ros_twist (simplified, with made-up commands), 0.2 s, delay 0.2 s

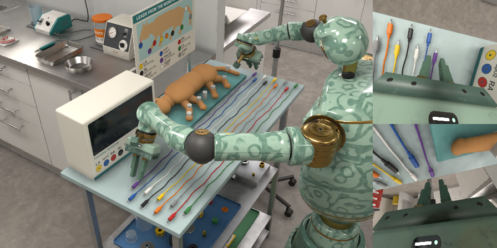R 597 -480 55, 1 -57 -82, 100 0 1, 21. L 591 409 45, -1 46 -89, 100 -1 -2, 21. Base. Camera -141 1184 1003, 46 -67 -58, -83 -55 -2

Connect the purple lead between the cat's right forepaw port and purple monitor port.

right_twist: {linear: {x: -0.008, y: -0.011, z: -0.038}, angular: {x: 0.00, y: 0.00, z: 0.00}}
right_gripper: {position: 0.018}
left_twist: {linear: {x: 0.006, y: 0.018, z: -0.033}, angular: {x: 0.00, y: 0.00, z: 0.00}}
left_gripper: {position: 0.018}
cmd_vel: {linear: {x: 0.000, y: 0.000}, angular: {z: 0.00}}
